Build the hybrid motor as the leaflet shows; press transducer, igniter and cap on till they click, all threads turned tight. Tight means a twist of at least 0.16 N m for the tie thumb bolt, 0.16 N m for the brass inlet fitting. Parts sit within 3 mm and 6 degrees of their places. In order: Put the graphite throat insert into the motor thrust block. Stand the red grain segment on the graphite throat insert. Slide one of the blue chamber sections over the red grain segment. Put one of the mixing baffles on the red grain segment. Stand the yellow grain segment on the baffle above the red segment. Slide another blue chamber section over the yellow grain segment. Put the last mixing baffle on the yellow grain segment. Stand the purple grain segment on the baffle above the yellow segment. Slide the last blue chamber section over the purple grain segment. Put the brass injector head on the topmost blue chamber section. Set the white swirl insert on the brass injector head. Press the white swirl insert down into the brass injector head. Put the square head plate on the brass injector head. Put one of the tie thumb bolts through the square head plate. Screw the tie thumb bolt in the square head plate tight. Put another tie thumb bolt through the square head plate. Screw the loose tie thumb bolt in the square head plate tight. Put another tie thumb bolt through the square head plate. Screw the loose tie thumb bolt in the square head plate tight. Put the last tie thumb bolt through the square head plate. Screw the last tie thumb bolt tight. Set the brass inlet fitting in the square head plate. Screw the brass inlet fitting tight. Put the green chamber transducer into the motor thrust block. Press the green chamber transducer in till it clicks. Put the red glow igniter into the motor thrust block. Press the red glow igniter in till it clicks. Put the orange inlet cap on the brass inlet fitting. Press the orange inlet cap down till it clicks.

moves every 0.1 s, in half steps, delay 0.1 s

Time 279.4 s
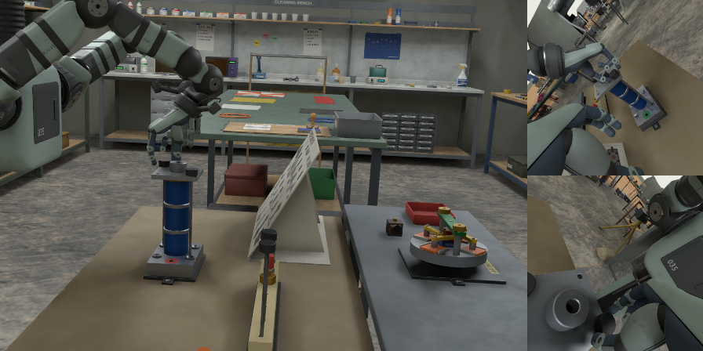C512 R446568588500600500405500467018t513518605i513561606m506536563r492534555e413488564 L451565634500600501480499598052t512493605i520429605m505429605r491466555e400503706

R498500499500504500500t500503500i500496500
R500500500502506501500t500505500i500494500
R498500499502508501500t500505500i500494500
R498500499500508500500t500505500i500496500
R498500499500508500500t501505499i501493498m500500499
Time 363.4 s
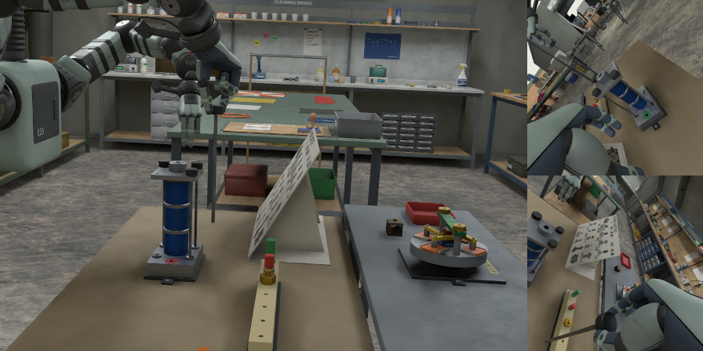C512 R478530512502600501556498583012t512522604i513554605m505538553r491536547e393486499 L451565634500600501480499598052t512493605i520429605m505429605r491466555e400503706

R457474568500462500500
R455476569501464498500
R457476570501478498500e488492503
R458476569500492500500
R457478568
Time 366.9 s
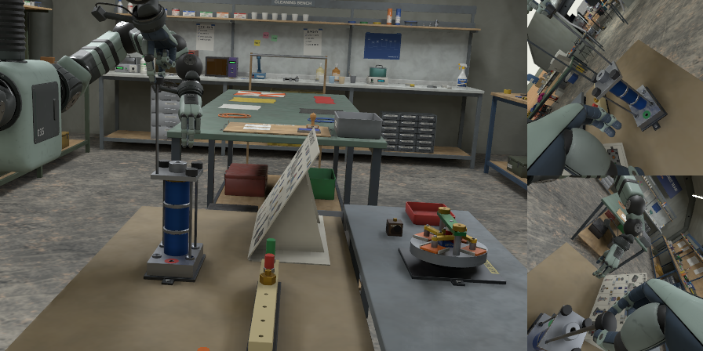C512 R444523571502600502531497595012t513522604i513554605m505538553r491537547e384482499 L451565634500600501480499598052t512493605i520429605m505429605r491466555e400503706

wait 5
R497498500
hold
hold
R496498499
hold
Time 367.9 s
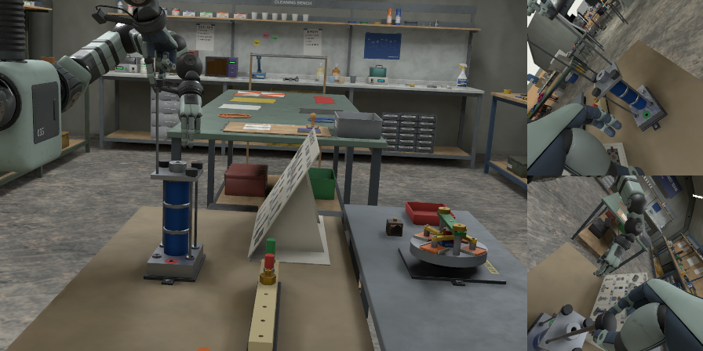C512 R444524571502600502531497595012t513522604i513554605m505538553r491537547e384482499 L451565634500600501480499598052t512493605i520429605m505429605r491466555e400503706

R497500500500498500500
R497508500500486500500
R498518499500472500500
R498532499500466500500
R500542500500464500500
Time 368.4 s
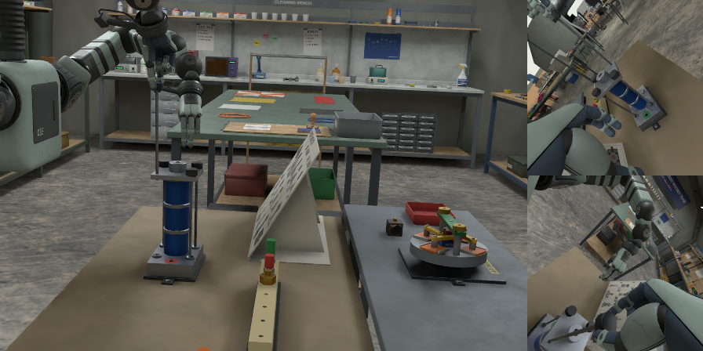C512 R444527571502600502518497598012t513522604i513554605m505538553r491537547e386483499 L451565634500600501480499598052t512493605i520429605m505429605r491466555e400503706

R500548500500464500500
R498550499500464500500
R496552499500464500500
R496550499500464500500
R497550500500464500500
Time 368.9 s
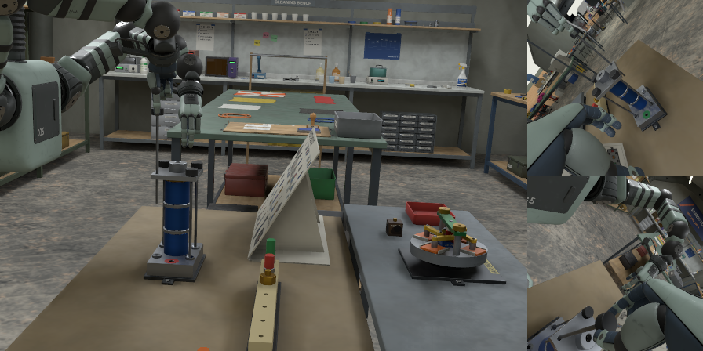C512 R444540571501600503485497599012t513522604i513554605m505538553r491537547e393485500 L451565634500600501480499598052t512493605i520429605m505429605r491466555e400503706

R498550499500464500500
R498550499500464500500
R498550499500464500500
R496548499500464500500
R496542499500464500500
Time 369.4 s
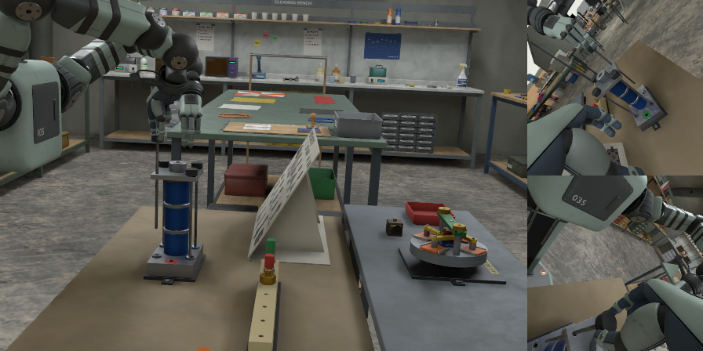C512 R444554571500600503453497588012t513522604i513554605m505538553r491537547e402487506 L451565634500600501480499598052t512493605i520429605m505429605r491466555e400503706

R497530500498466499500
R498520499498470499500
R498510499500482500500
hold
hold
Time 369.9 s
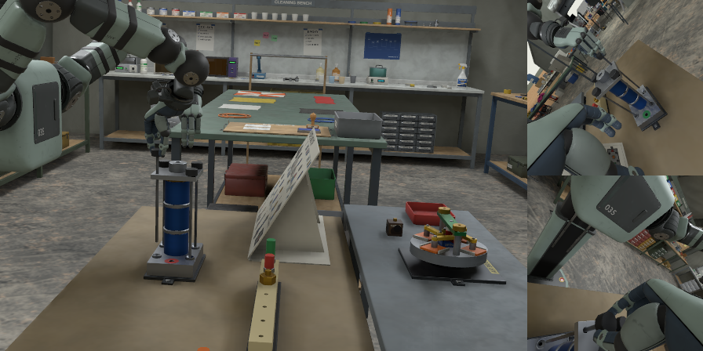C512 R444560571499600502433498575012t513522604i513554605m505538553r491537547e408487514 L451565634500600501480499598052t512493605i520429605m505429605r491466555e400503706

hold
hold
R497506500500500497500
R497514500
R498526499
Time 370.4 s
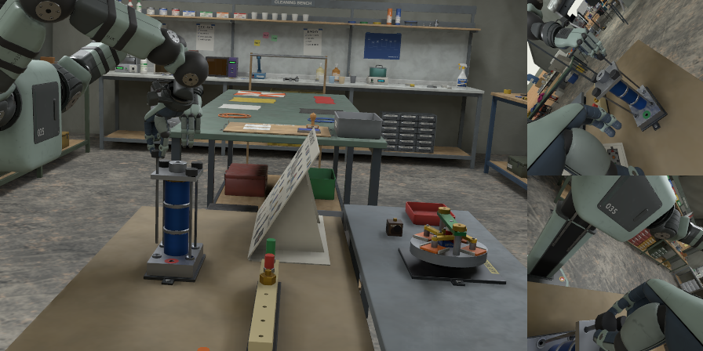C512 R444561571501600502434499575012t513522604i513554605m505538553r491537547e408487514 L451565634500600501480499598052t512493605i520429605m505429605r491466555e400503706

R498536499e520518501
R498530499
R498518499
R497508498
R496504499t503517495i502485495
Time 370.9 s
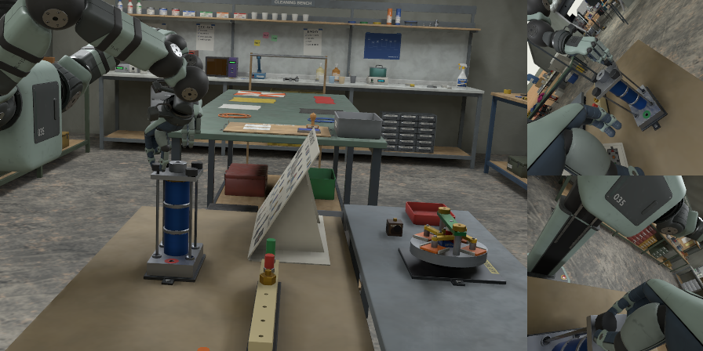C512 R445568571500600502434499575012t513522604i513554605m505538553r491537547e411490514 L451565634500600501480499598052t512493605i520429605m505429605r491466555e400503706

R497502500
R497502500
hold
hold
R498502499500542500500
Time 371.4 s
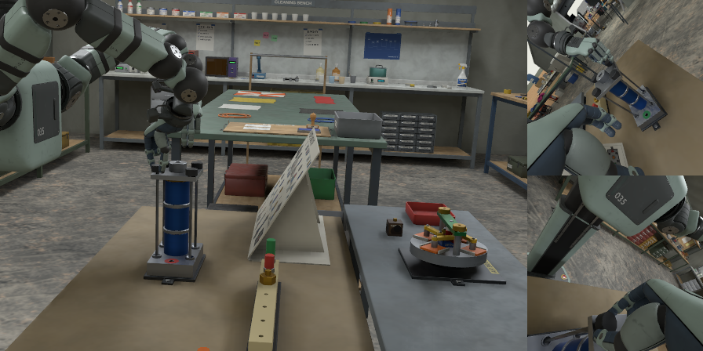C512 R445569571501600502434499575012t513522604i513554605m506538553r491537547e411490514 L451565634500600501480499598052t512493605i520429605m505429605r491466555e400503706

R498502499500584500500
R497500498501602498500
R498502499501602498500t500517495
R500502500500604500500
R500502500500604500500e464500471
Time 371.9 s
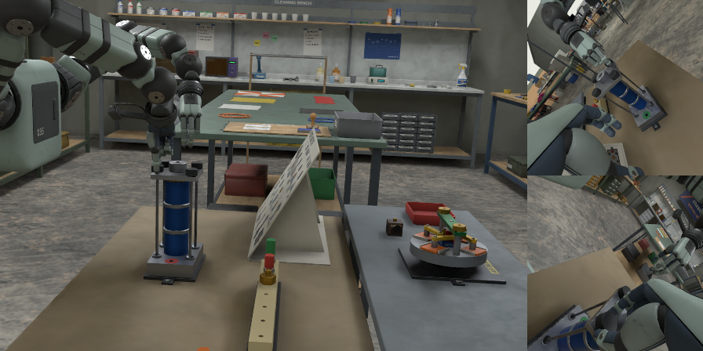C512 R445569571502600501502499600012t513522604i513554605m506538553r491537547e402493500 L451565634500600501480499598052t512493605i520429605m505429605r491466555e400503706

R500502500500604500500
R498500499501604498500
R500502497501602498500
R500502497500600500500
R498502499500600500500
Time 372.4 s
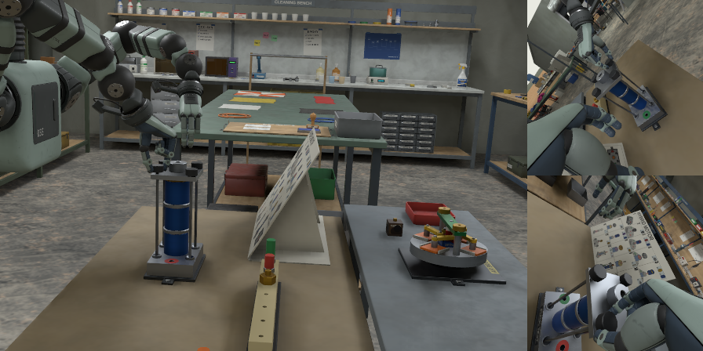C512 R445569571502600500581499558012t513522604i513554605m506538553r491537547e395486502 L451565634500600501480499598052t512493605i520429605m505429605r491466555e400504706

R500502497500600500500
R500502497500600500500e501454654
R500502497500602500500
R498502496500604497500
R498502496498600499500
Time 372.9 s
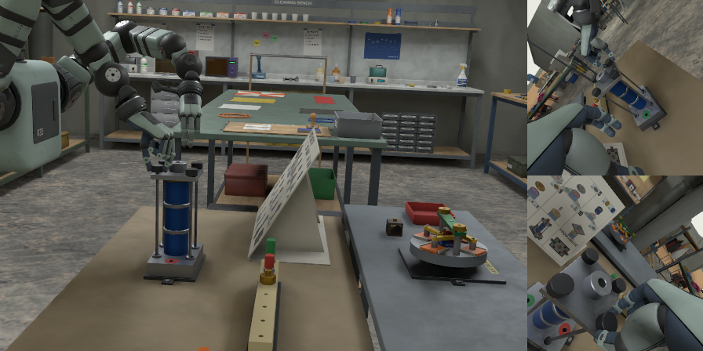C512 R445569571500600499596500471012t512522604i513554605m506538553r491537547e395471538 L451565634500600501480499598052t512493605i520429605m505429605r491466555e400503706

R497502498500570500500
R497502498500532500500
hold
hold
R496498499502496501500t503514496i502487496
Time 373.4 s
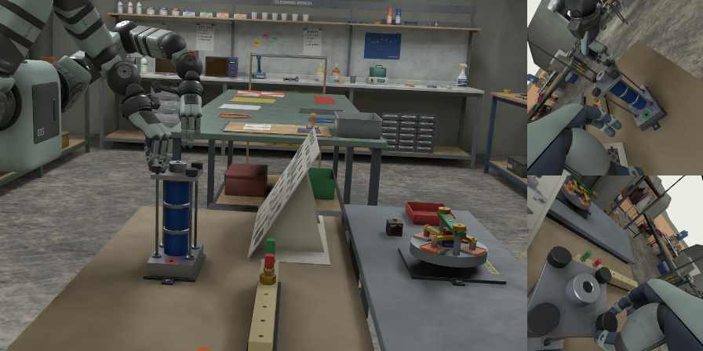C512 R445569571500600499576499435012t512522604i513554605m506538553r491537547e396472553 L451565634500600501480499598052t512493605i520429605m505429605r491466555e400503706

R494494498503486500500t501506499i501495499
R494496498502450501500t499500500i500499500e496492443
R496496499502414501500t499499500i500500499
R497496498502396501500t499499500i500500499
R497498498500394500500t499498500
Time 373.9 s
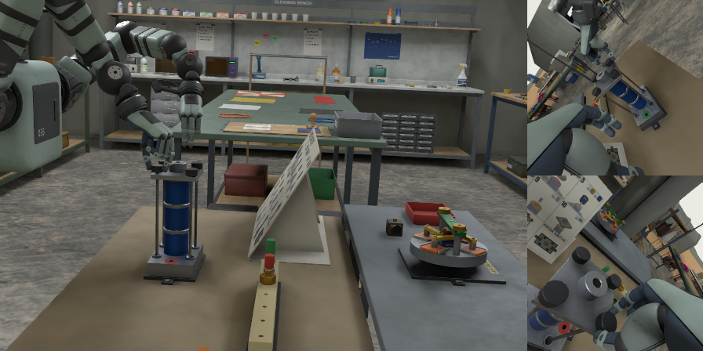C512 R445568571500600500594500465014t512521604i512557606m506538553r491537547e395471542 L451565635499600501480499598052t512493605i520429605m505429605r491466555e400504706

R497500498500396500500t499497500i500501500
R498500499500398500500i500502500
R498500499498398499500i501502500
R498498499498396499500e508576399
R498498499500394500500t501499500i500501500m500499504r500499503
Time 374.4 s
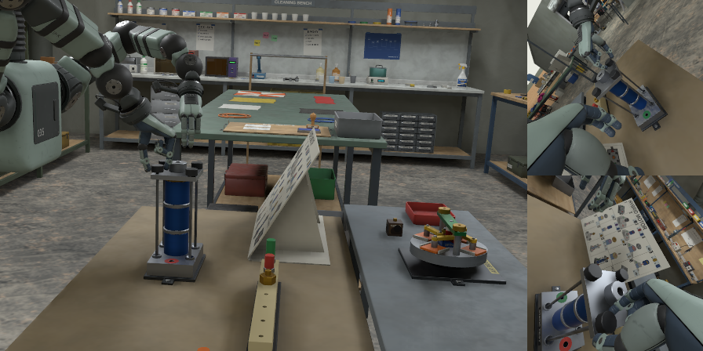C512 R445568571500600500578500562018t511518604i513559605m506538553r491537547e395483505 L451565634500600501480499598052t512493605i520429605m505429605r491466555e400504706

R498498499500392500500t501500500m500498506r501498505
R500500500500390497500m500499507r501498505
R499500502500388497500t501500500m500500505r500498505
R496500502500388500500m500500504r500499504
R496498502499390502500m500500502
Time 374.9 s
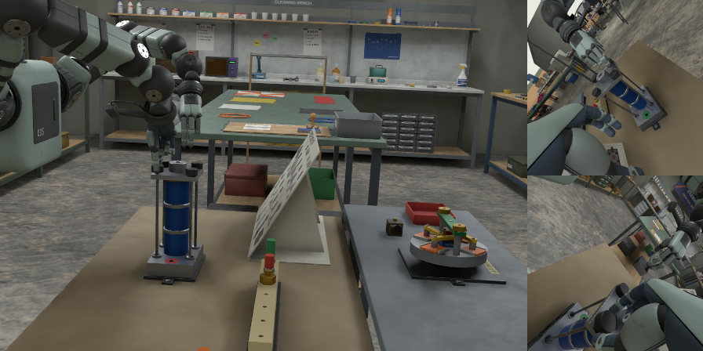C512 R445568571501600501491499600018t512518604i512560605m506536560r492534553e401493499 L451565634500600501480499598052t512493605i520429605m505429605r491466555e400503706

R497498500500390500500m500500502
R496498499500390500500
R494500501498390499500
R494498501498390499500
R496498502500390500500
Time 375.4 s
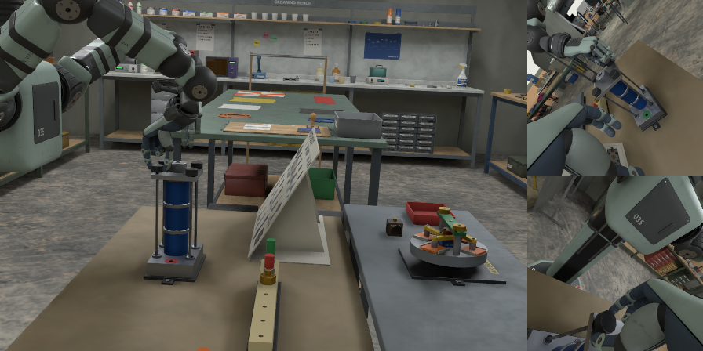C512 R445568571501600501416500554018t512518604i512560605m506536562r492534555e413487525 L451565634500600501480499598052t512493605i520429605m505429605r491466555e400503706

R497500500500392500500
R497500498499420502500
R495498496499462502500
R497500495500490500500
hold
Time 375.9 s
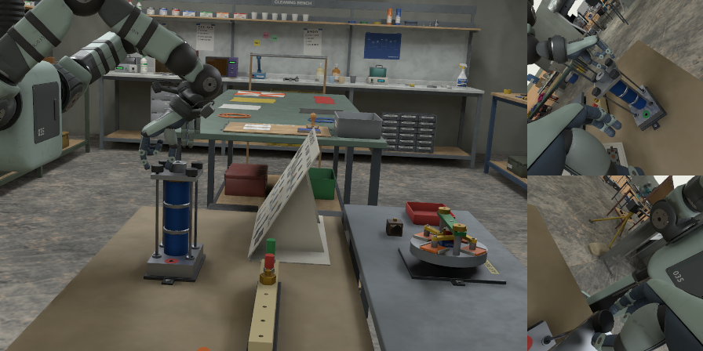C512 R444568571500600501402500479018t513518604i512560605m506536562r492534555e410483554 L451565635500600501480499598052t512493605i520429605m505429605r491466555e400503706

hold
R498498499501504498500t500504500i500497500
R498498499501506498500t500505500i500496500
R500500497500506500500t500505500i500496500
R498500496500506500500t500504500i500495500
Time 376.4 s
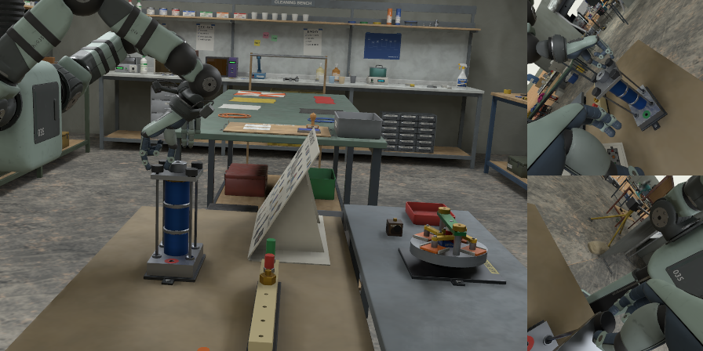C512 R445568571500600501402500482014t513521605i512558605m506536562r492534555e410483554 L451565635500600501480499598052t512493605i520429605m505429605r491466555e400503706

R498500496500508500500t501504499i501495499
R500500497500508500500t501512497i502488497m500500498r500500498
R500500497501534498500t502519494i503482494m500500497
R500500497501572498500i503482494r500500497
R498500496501598498500t502519494i503480493m500500497e513516378
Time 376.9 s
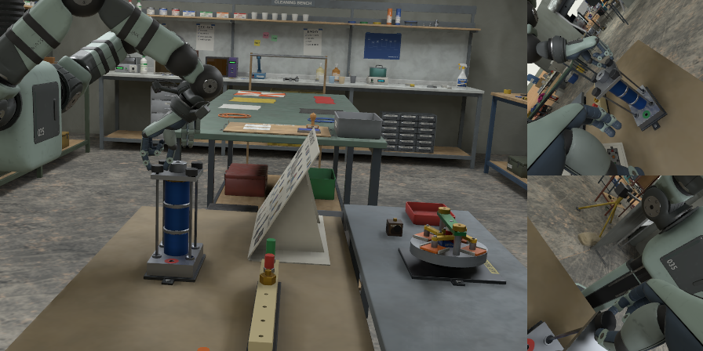C512 R445568571501600501400501502010t512524604i513556605m506536560r492534554e412483549 L451565635500600501480499598052t512493605i520429605m505429605r491466555e400503706

R498498496500608500500m500500497r500500498
R498498499502610501500t504518494r500500498
R500500497502610501500m500500497r500500498
R500500497501608498500
R500498497501608498500t504518494m500500497r500500498
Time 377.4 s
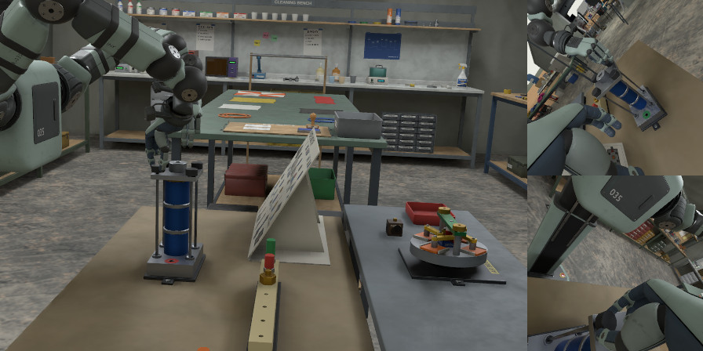C512 R445568570500600501446499584010t512525604i514556605m506536556r492534550e409487516 L451565634500600501480499598052t512493605i520429605m505429605r491466555e400504706

R500498497500608500500
R500500497500610500500e452504444
R500500497501608498500m500501499r500501498
R500500497501608498500
R498500499500608500500
